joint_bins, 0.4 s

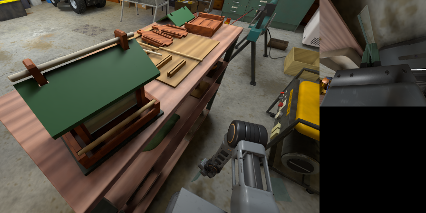R joints -13 77 103 118 11 -89, 411 111 268, 5 18 -98, -29 -94 -19, 2. Torso joints 190. Base. Head 28 48. Camera 10 204 1216, 59 31 -74, 47 -88 0

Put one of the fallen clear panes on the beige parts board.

128 127 128 127 128 129 0 155 128 128 128 128 128
